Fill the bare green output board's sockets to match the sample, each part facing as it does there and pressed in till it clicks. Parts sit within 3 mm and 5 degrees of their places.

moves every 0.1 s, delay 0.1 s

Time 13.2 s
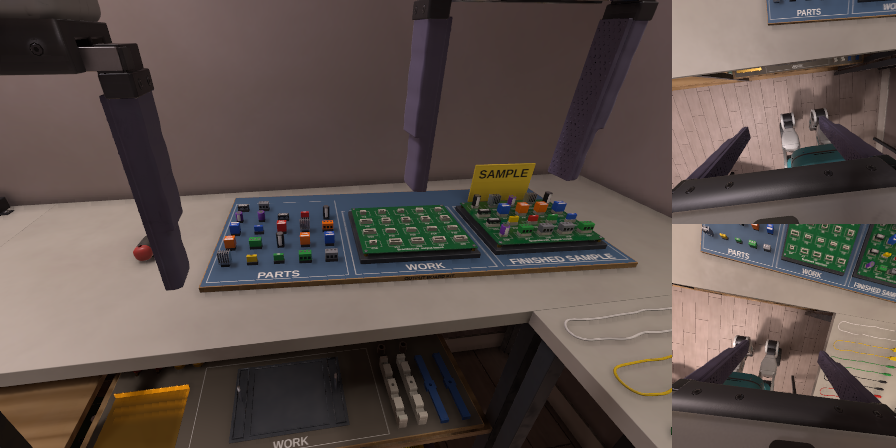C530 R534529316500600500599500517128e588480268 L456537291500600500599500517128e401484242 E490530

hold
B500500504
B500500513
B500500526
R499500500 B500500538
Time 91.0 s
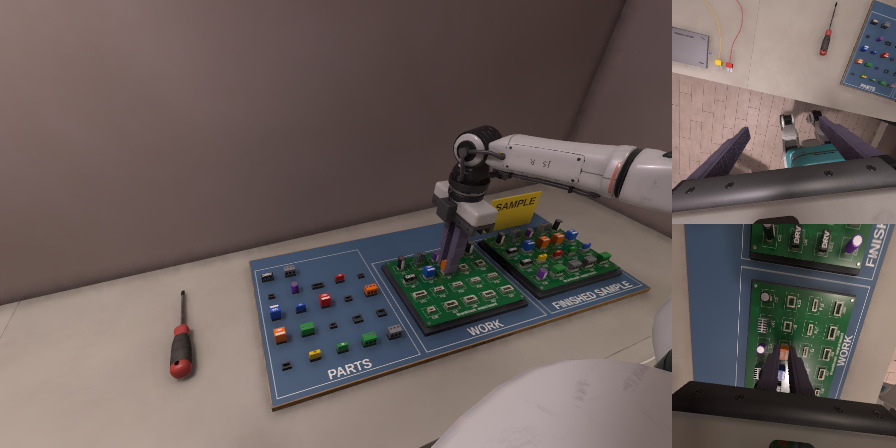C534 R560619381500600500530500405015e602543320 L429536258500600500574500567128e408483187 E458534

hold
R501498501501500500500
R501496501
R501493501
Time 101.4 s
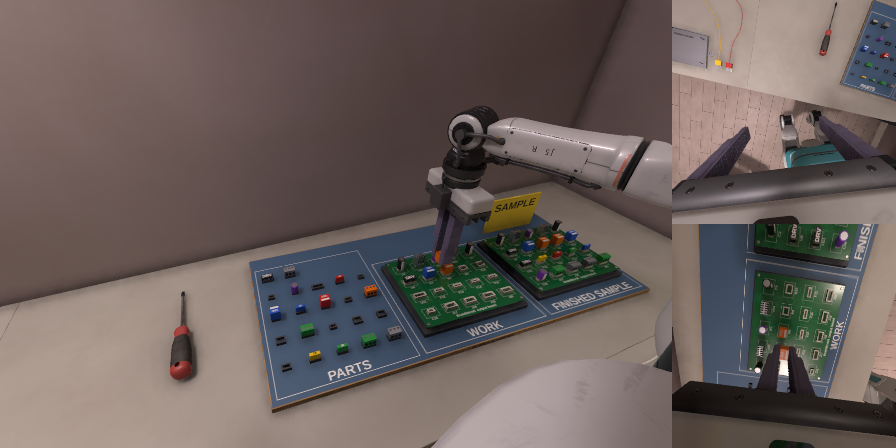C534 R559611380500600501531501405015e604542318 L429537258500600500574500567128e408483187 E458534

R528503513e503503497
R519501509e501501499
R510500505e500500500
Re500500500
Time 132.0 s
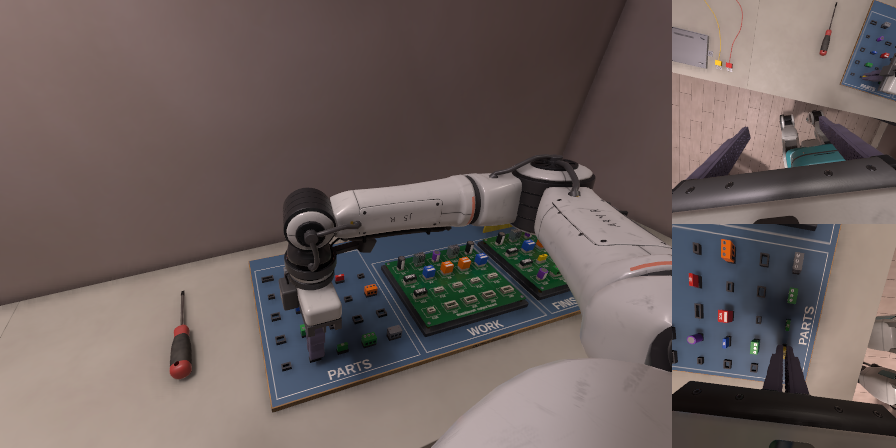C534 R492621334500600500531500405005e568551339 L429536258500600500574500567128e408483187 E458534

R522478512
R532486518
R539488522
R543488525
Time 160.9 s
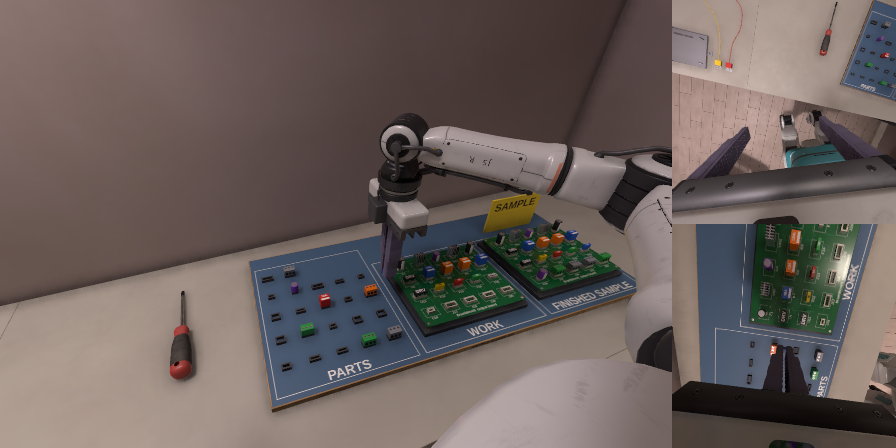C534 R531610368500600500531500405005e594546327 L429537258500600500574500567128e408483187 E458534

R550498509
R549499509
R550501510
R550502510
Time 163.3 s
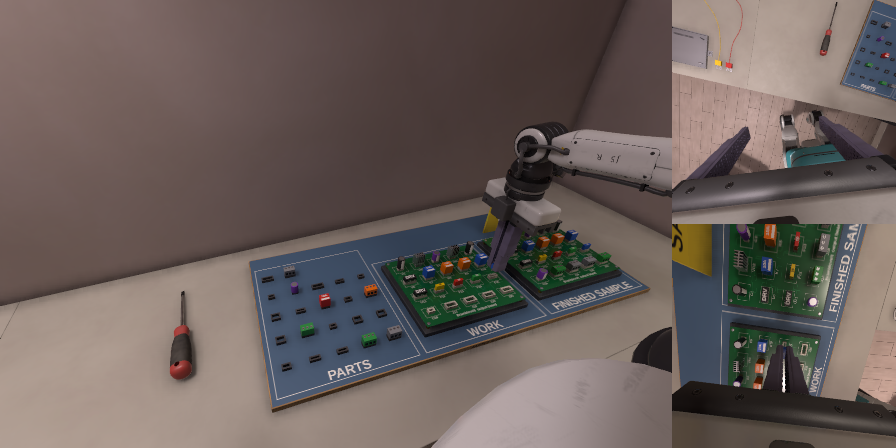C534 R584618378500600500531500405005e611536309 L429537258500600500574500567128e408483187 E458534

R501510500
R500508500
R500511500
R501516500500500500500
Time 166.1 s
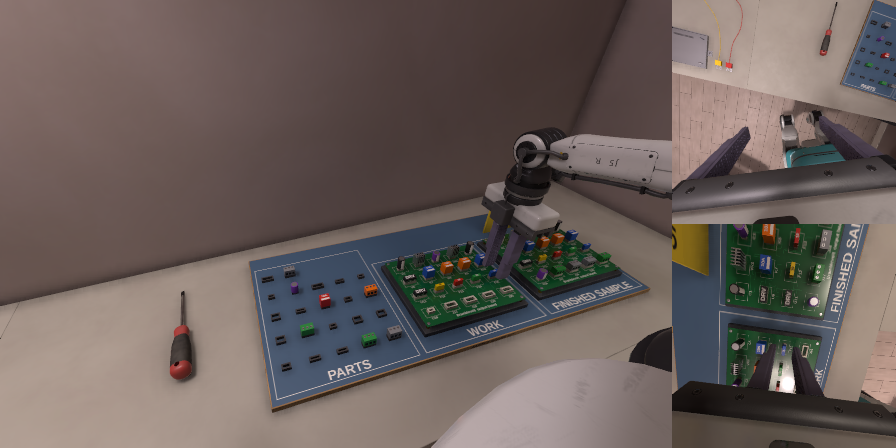C534 R583617378500600501531501405030e611536309 L429537258500600500574500567128e408483187 E458534

R470491498
R460496497
R452497497
R448497497
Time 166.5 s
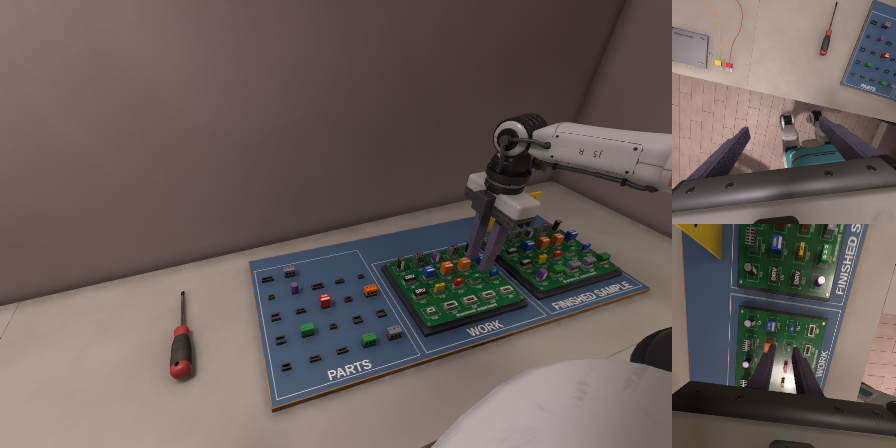C534 R569613377500600500531500405030e607538314 L429537258500600500574500567128e408483187 E458534

R448497497
R448498497
R448500497
R448501497
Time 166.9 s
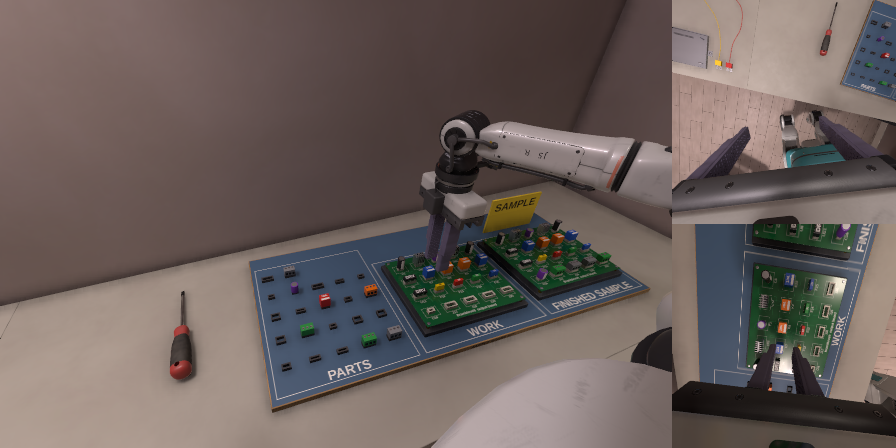C534 R546612376500600500531500405030e598544324 L429537258500600500574500567128e408483187 E458534

R447502497e470509522
R448503498
R448504498
R448506497
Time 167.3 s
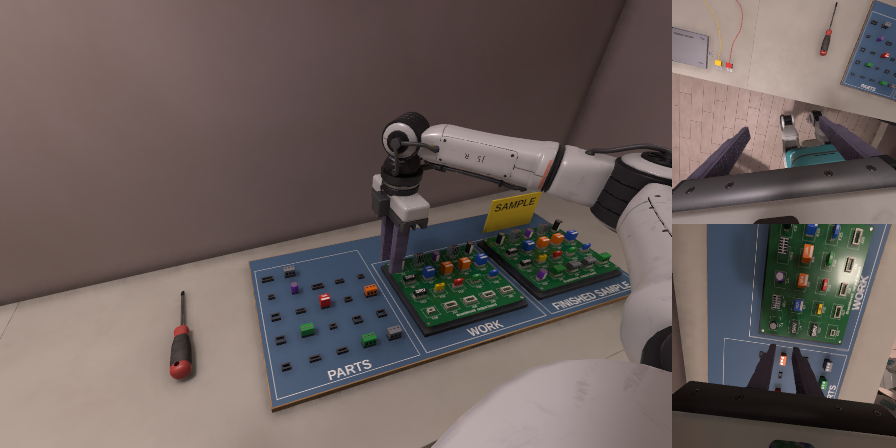C534 R523613375501600500531500405030e582549334 L429537258500600500574500567128e408483187 E458534

R448507497
R448508497
R448508497
R450509497
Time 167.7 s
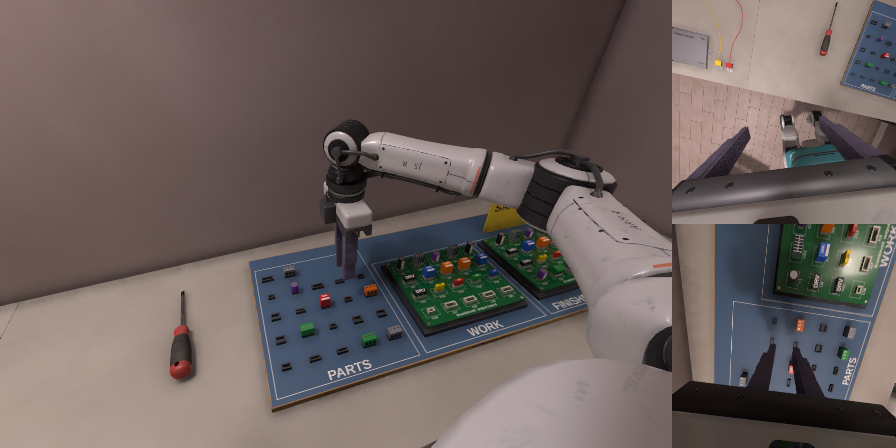C534 R499616373501600500531500405030e563553340 L429537258500600500574500567128e408483187 E458534

R455509497
R463507498
R473505499
R485503499
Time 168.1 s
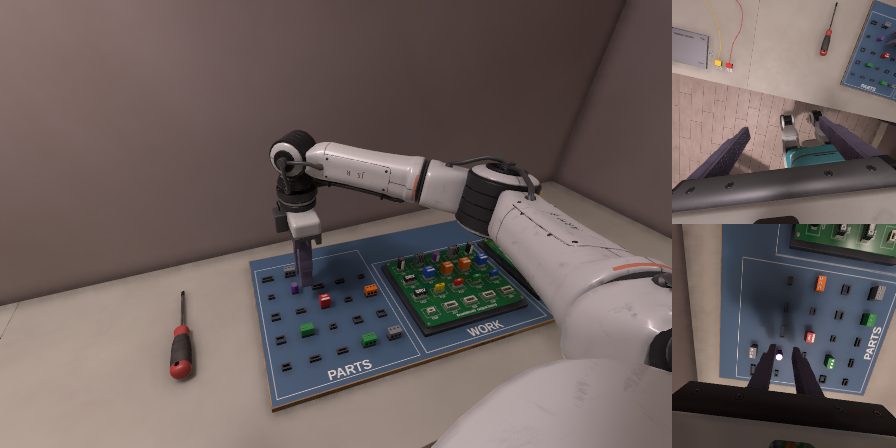C534 R481619372501600500531500405030e548555341 L429537258500600500574500567128e408483187 E458534

R494501500
hold
hold
R501500500
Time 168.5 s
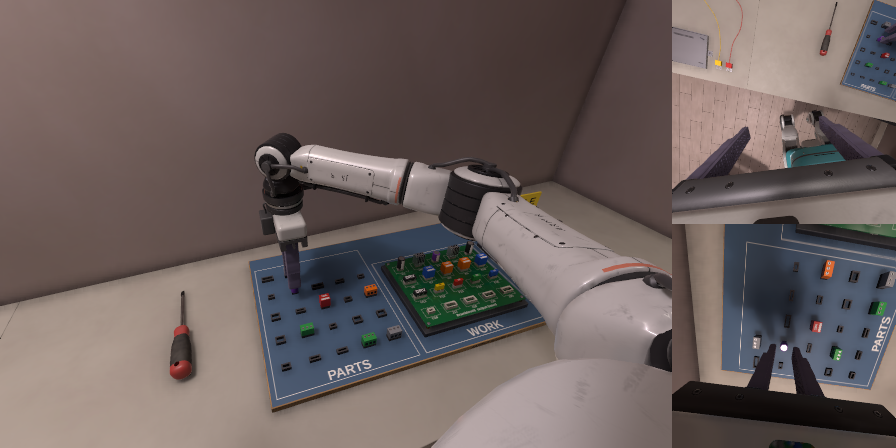C534 R478620372500600500531500405030e547555341 L429537258500600500574500567128e408483187 E458534

hold
hold
R501500500
hold
hold
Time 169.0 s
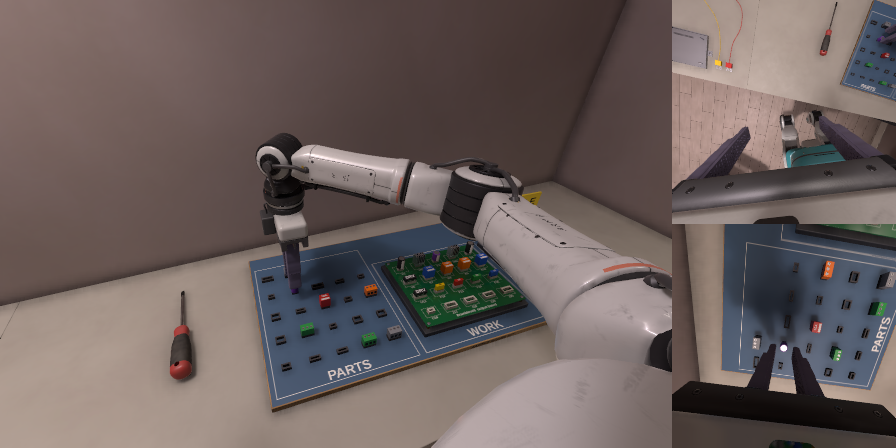C534 R479620372500600500531500405030e547555341 L429537258500600500574500567128e408483187 E458534

hold
R500509501
R500517501
R500518500
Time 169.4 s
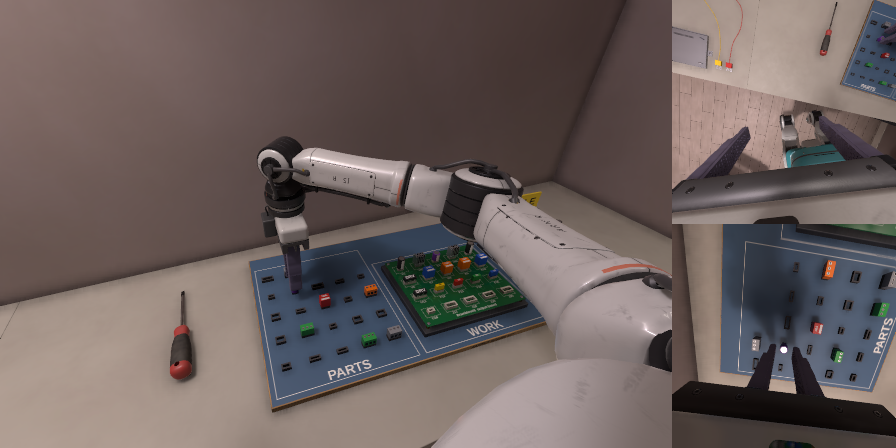C534 R479623373500600500531500405030e547557341 L429537258500600500574500567128e408483187 E458534

R501513500500500500470
R500506500
hold
R500500500
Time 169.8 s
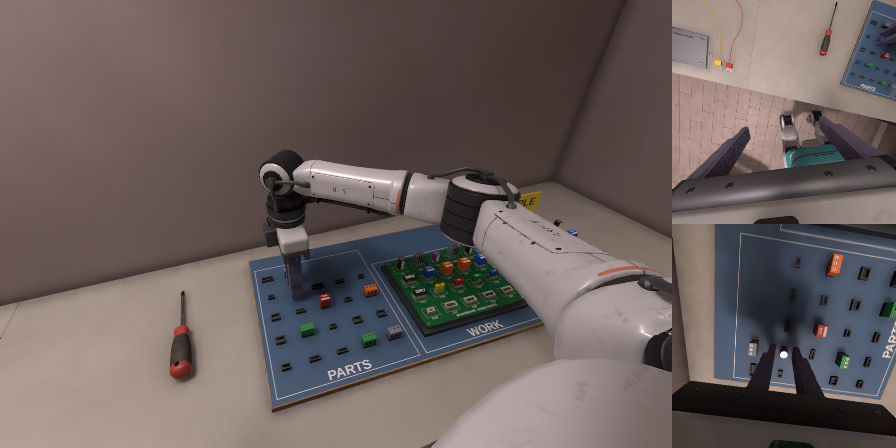C534 R479627373500600500531500405024e547558341 L429537258500600500574500567128e408483187 E458534

hold
hold
R500499500
R500494500
R501487500500501500500
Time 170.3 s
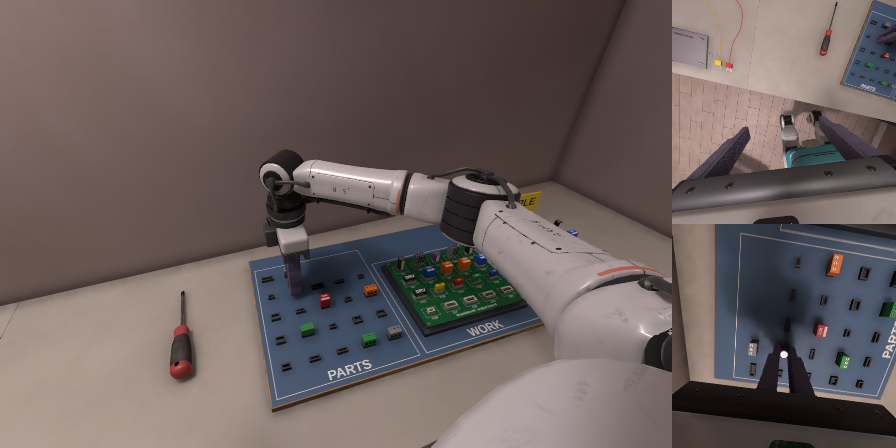C534 R479626372500600500531500405015e547558341 L429537258500600500574500567128e408483187 E458534

R503478499500507500500
R507473498500514500500
R514480496500522500500
R520489495500530500500
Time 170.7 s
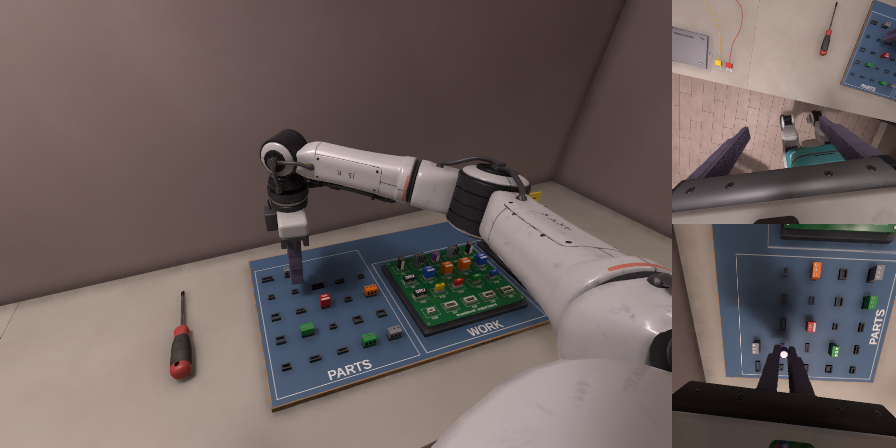C534 R482616372500600501510501401015e551554341 L429537258500600500574500567128e408483187 E458534

R525493493499535500500
R529492492499538500500
R530492492500539500500
R530492492500539500500
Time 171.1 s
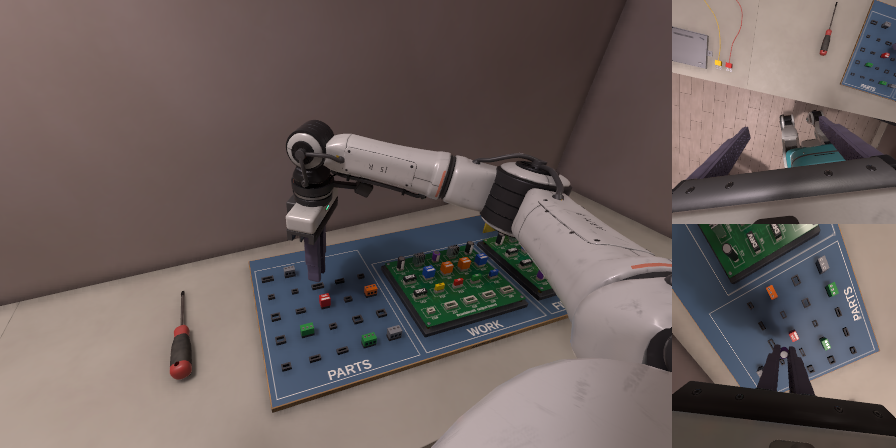C534 R494613368500600501456501410015e564554340 L429537258500600500574500567128e408483187 E458534

R530493492499539500500
R530495492499539500500
R530496492499539499500
R529496493500539500500
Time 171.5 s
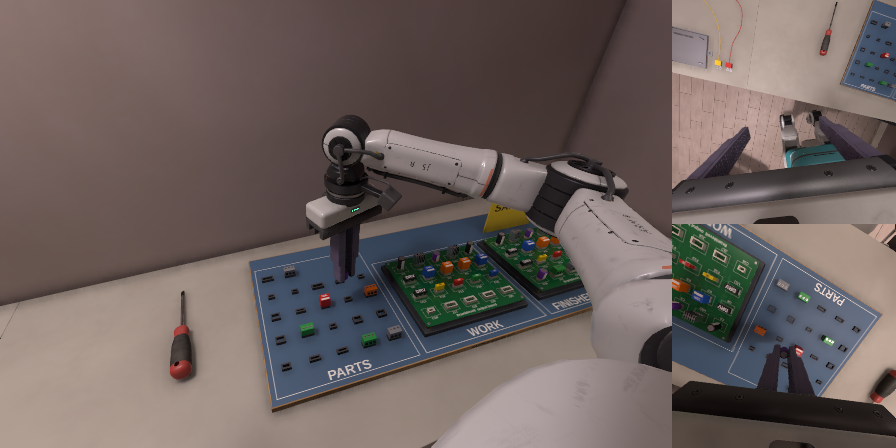C534 R508610365500600501413500451015e576552336 L429537258500600500574500567128e408483187 E458534

R529497492500539500500
R530498492499539500500
R530500492499539500500
R529501492499539500500
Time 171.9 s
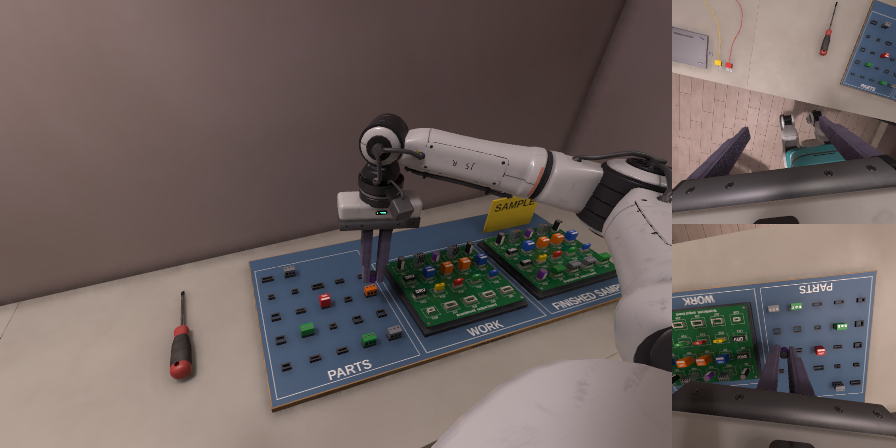C534 R521609361500600500400500508015e589548330 L429537258500600500574500567128e408483187 E458534

R530501492499539499500
R530501492500539499500
R530503492500539500500
R529504492500539500500
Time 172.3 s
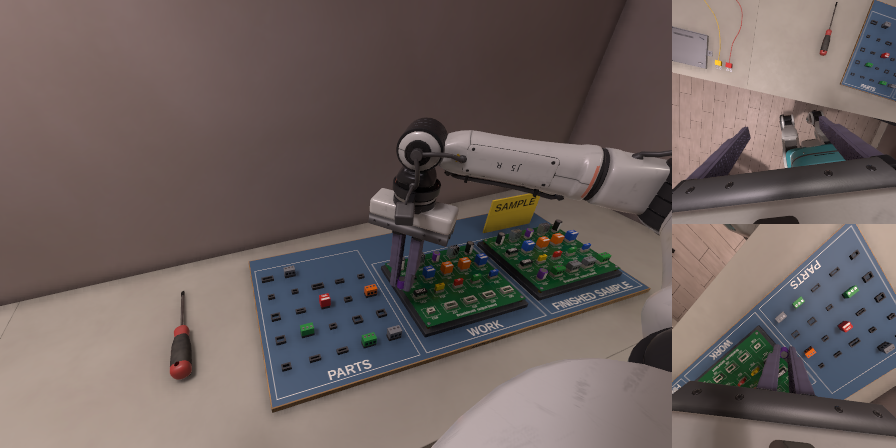C534 R534610358500600500422500563015e600543322 L429537258500600500574500567128e408483187 E458534

R527504493500537500500
R523503494499533500500
R518502495499525500500
R513502497500518499500e509497491
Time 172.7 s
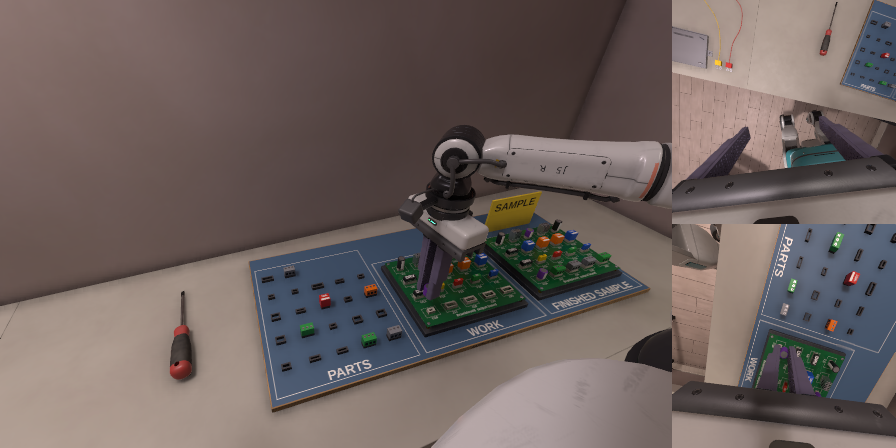C534 R544612355500600500461500592015e607538315 L429537258500600500574500567128e408483187 E458534

R506501498500509499500
R501500500500503500500
hold
hold
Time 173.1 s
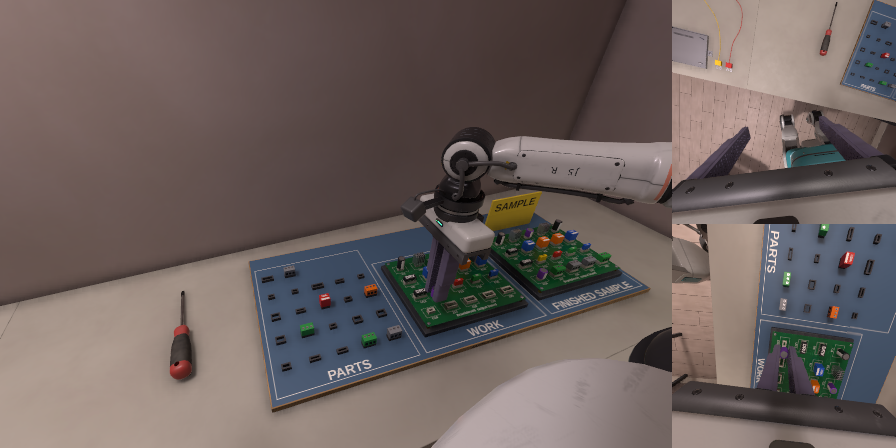C534 R546612355500600500470500595015e608538313 L429537258500600500574500567128e408483187 E458534

hold
hold
hold
R499500500
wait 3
R500510500
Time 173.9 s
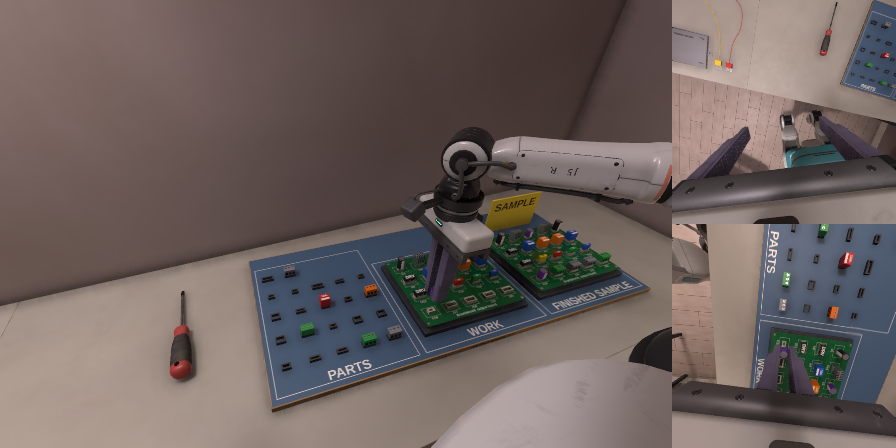C534 R546612355500600500470500595015e608538314 L429537258500600500574500567128e408483187 E458534

R500520499
R501519499
R500513500
R500510500
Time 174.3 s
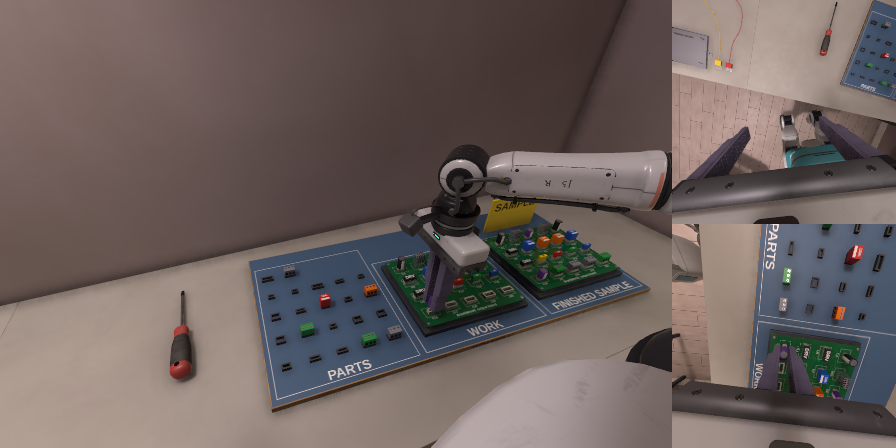C534 R546619354500600500470501595015e607538314 L429537258500600500574500567128e408483187 E458534

R500509500
R502510500
R502514500
R501517500
